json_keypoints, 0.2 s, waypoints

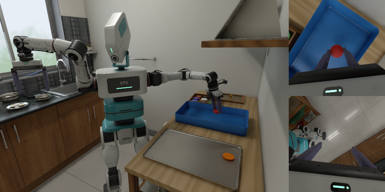R 138 -507 359, 0 0 -100, 0 -100 0, 128. L 232 646 108, 2 27 -96, 100 -6 1, 55. Base. Camera 1190 -136 614, -92 23 -32, 26 97 -3
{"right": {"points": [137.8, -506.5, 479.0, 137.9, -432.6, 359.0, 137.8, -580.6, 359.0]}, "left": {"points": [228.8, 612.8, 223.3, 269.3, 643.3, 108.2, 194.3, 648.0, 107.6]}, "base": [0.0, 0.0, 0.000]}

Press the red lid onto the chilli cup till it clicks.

{"right": {"points": [138.0, -506.7, 479.0, 137.9, -432.7, 359.0, 137.9, -580.7, 359.1]}, "left": {"points": [184.8, 639.8, 222.9, 220.0, 672.2, 108.0, 154.0, 674.9, 107.5]}, "base": [0.0, -0.1, 0.000]}
